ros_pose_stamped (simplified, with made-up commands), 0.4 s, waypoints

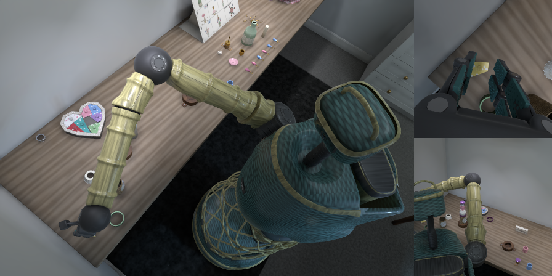R 786 104 97, 34 -6 -94, -18 -98 0, 34. Base. Camera 538 295 1154, -19 -45 -87, -98 8 17
pose: {position: {x: 0.7864, y: 0.1045, z: 0.0966}, orientation: {x: 0.981, y: -0.086, z: 0.175, w: 0.017}}
gripper: {position: 0.0341}
base: {forward: 0.0000, left: 0.0000, turn_left: 0.000}

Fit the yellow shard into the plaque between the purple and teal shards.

pose: {position: {x: 0.7953, y: 0.1030, z: 0.0420}, orientation: {x: 0.981, y: -0.084, z: 0.175, w: 0.016}}
